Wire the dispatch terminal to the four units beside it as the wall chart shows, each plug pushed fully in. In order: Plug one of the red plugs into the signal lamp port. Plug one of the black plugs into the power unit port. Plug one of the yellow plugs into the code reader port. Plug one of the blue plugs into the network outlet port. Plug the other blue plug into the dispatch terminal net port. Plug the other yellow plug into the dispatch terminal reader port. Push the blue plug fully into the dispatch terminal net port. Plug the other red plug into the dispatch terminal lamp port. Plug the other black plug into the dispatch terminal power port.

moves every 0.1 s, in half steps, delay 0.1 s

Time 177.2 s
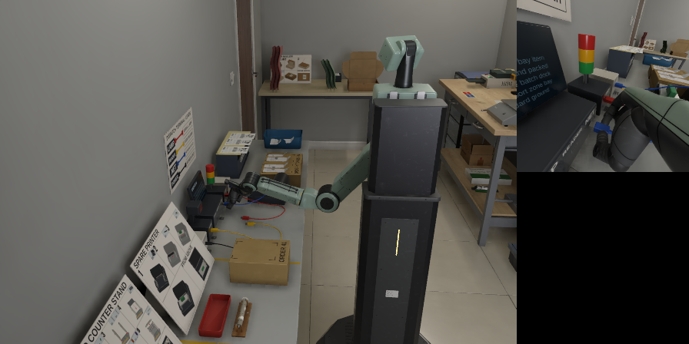C524 R458757740452588505502495600003t522540628i525569631m508555575r486552567e571723685

hold
hold
R494500497
R496500497
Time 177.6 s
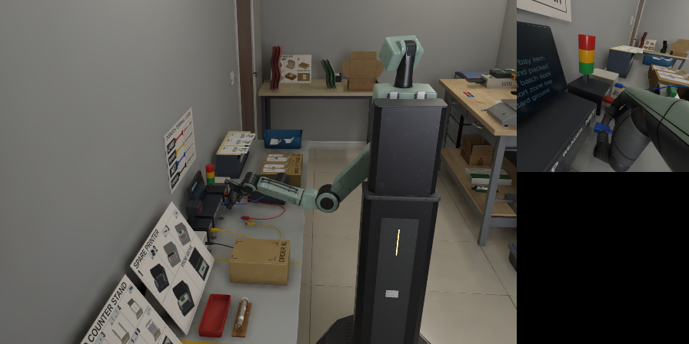C524 R458757740452588505502495600003t521540629i524569631m508555575r486552567e571723684

R507500496
R516500496
R514502497t504519490i504481488
Rt503515493i503485491m500500499r500500499
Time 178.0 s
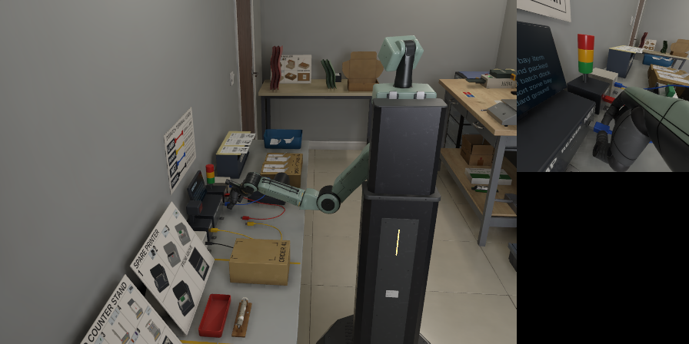C524 R460757739452588505501495600003t522540629i524569631m508555575r486552567e573724684

Rt502511495i502489493r500501498
Rt502509496i502490494r500500499
R502500499
Rm500500501
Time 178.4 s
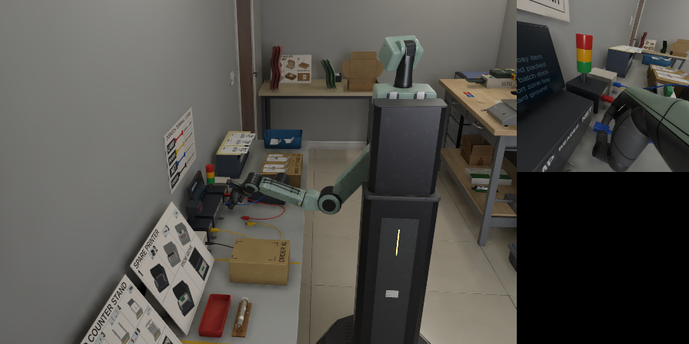C524 R460757739452588505501495600003t523539629i524569631m508555574r486552566e573724684

R501500502
R496502505
R494502506
R497500504
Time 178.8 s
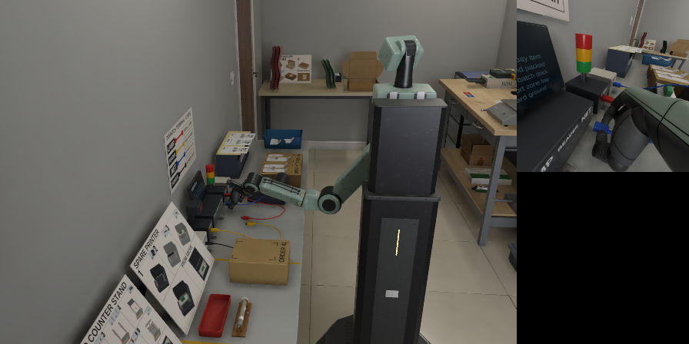C524 R460757740452588505501495600003t523539629i525569631m508555575r486552566e572724684

hold
hold
hold
hold
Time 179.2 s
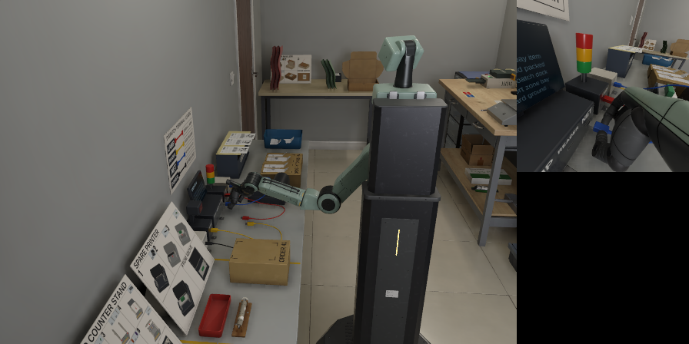C524 R460757740452588505501495600003t523539629i525569631m508555575r486552566e572724684

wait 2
R500498500500508500500
R499498498500514500500
R496498497500510500500
R497500499500504500500
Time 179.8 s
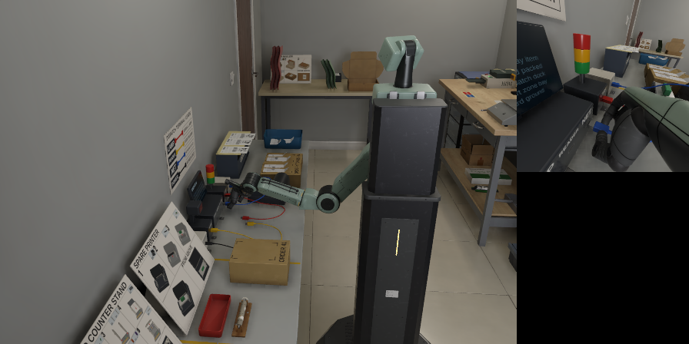C524 R459757740453588508507495600003t523539629i525569631m508555575r486552566e570722684

R496500502
R496500502
R494500501
R493500499
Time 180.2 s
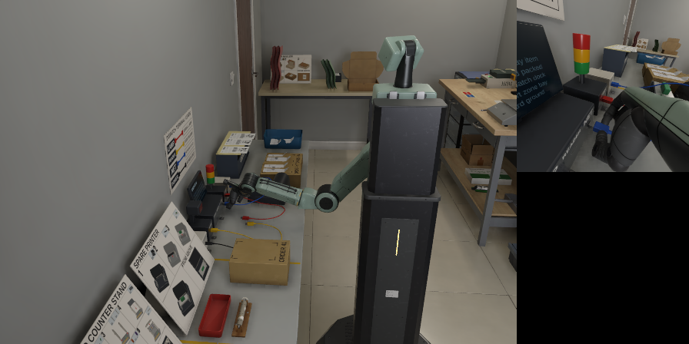C524 R459757740453588508508495600003t523539629i525569631m508555575r486552566e569722684

R494498501
R494496501
R496498500t502512495i502488493r500500501
Rt502514494i502486492
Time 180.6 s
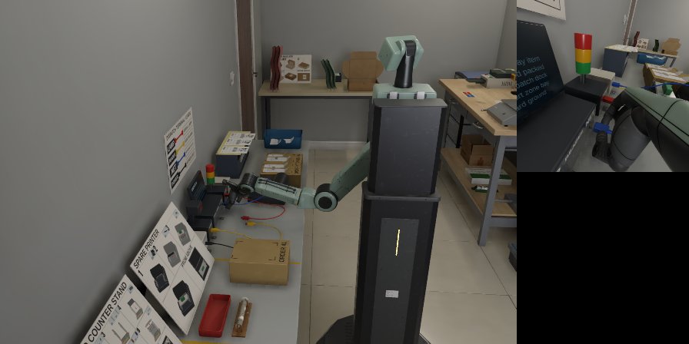C524 R458757741453588508508495600003t523539629i525569631m508555575r486552566e569721684

Rt503516493i503485491
Rt503518491i504483489
Rt503520490i504481488
Rt503521489i504480487
hold
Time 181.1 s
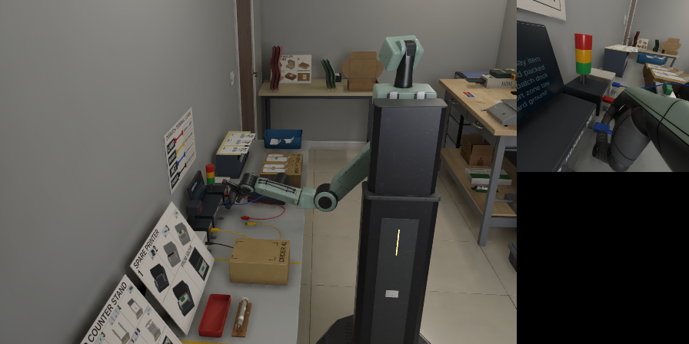C524 R458757740453588508508495600003t523540629i525569631m508555575r486552567e569721684

Ri504480487
hold
hold
R491498500
